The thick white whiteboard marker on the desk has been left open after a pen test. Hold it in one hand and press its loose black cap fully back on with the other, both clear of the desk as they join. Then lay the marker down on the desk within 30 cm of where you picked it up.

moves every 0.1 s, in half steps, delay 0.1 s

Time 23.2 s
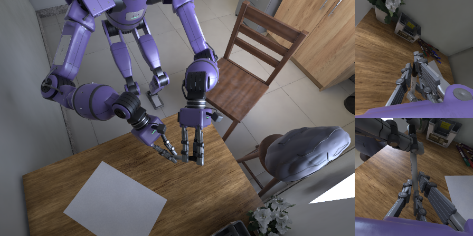C561 R502674306558572461437509423012e393656363 L522657298501555417447429453014e541667418

L469534510
R511482497493498492500 L466540510
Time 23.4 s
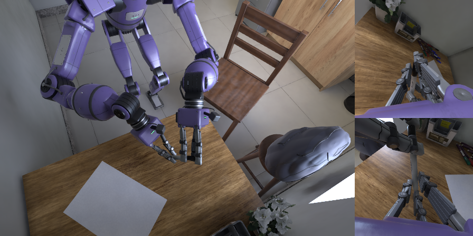C561 R501675306558571461437509423012e392657363 L520658299501555416448429453013e543667419

L465544512
L466540510
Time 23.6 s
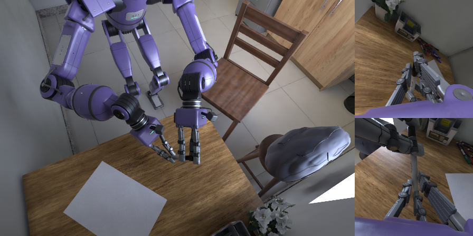C561 R501676306558571461437509423012e391657364 L519659299502554416448429453013e542668420

hold
R522464494493500489500 L473532507
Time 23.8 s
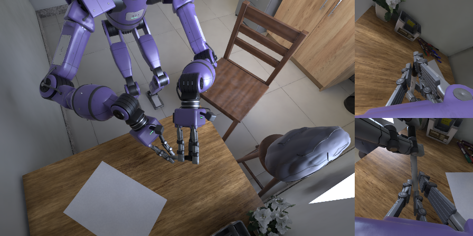C561 R500677307558571461437509423012e391658364 L519660300502553415448429453013e542669421

hold
R523462492494498490500
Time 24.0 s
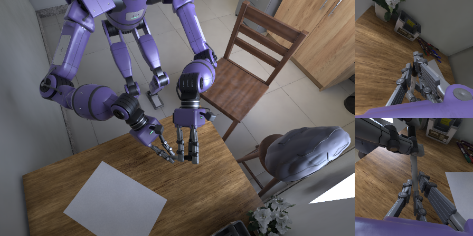C561 R500677307558571460436509424012e391658364 L519660300502553415447429454013e542669421

hold
hold
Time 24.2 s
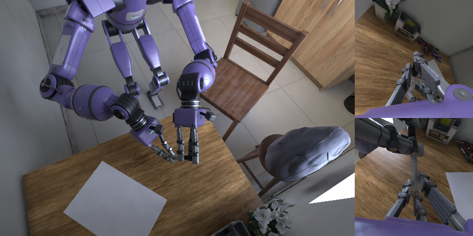C561 R500677307558571460436509423012e391658364 L519660300502553415447429454013e542669421

L482522503
R522462494495498493500 L494512499
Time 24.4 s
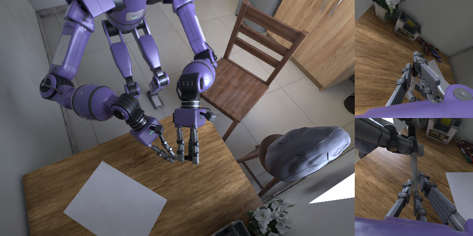C561 R500677307558571460436509423012e391658364 L519660300502553416447429454013e542669421

R520466493497498494500 L507498495
R516472496499498495500 L517490494
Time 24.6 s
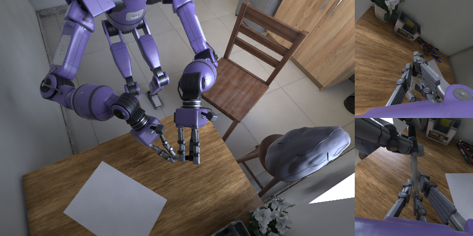C561 R501675306558572461436509423012e392657363 L520658299501554416447429453013e542668420

R511480497498498496500 L518488492
R505488499497498498500 L517490494
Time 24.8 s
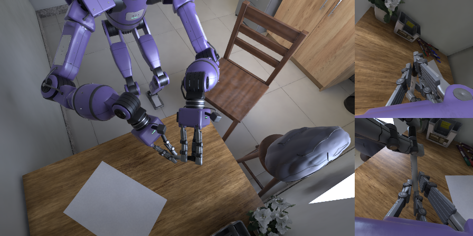C561 R503673306558571461437510423012e393656363 L521656298500556417447429453013e543666419

L512494495
hold
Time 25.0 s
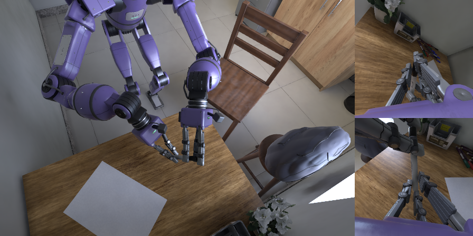C561 R503672306559571461437510423012e394656362 L522656298499556417448429453013e544664418

hold
hold
L505500499499500497529
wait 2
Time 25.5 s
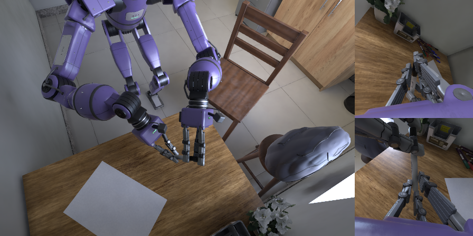C561 R503672306559570461437510423012e394656362 L523655298498556417447429453013e544664418

hold
hold
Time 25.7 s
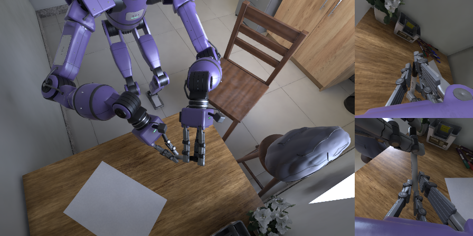C561 R503672306559570461437509423012e394656362 L523655298499556417447429453019e544664418

hold
hold
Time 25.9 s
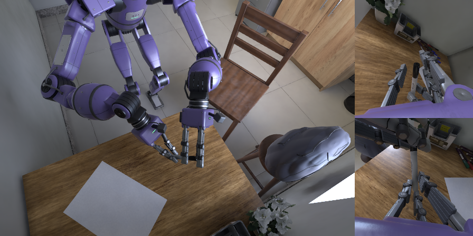C561 R503672306559570460437509423012e393656362 L523655298499556417447430453042e544664418

hold
L504494505
L506482513
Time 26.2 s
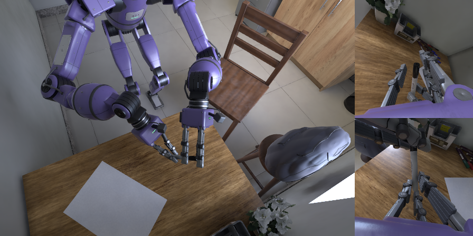C561 R503672306559570461437509423011e393656362 L523655298499556417447430453042e544664418

R500500500503500502507 L516470525501500498500
R498500499506502506500 L526458536501504494500
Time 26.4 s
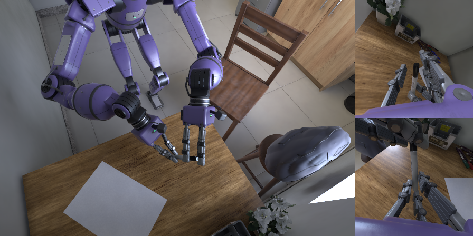C561 R503673306559571461437509423011e393656362 L524653300499556417447430453042e545664418

R498504499511506513500 L534464541502510485500
R497506498516508521500 L537482535501516478500
